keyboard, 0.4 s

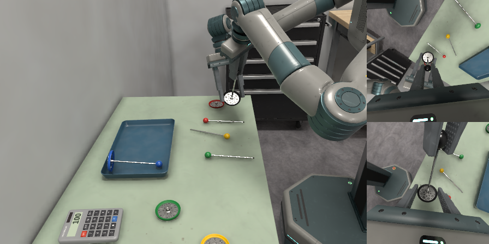R 146 500 984, 14 91 -38, -98 7 -18, 67. L 148 380 918, -2 87 50, -77 30 -56, 20. Camera 609, -4 52 85, 100 7 0

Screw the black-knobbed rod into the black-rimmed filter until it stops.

R> x10 L> r1 e1 j1 x20
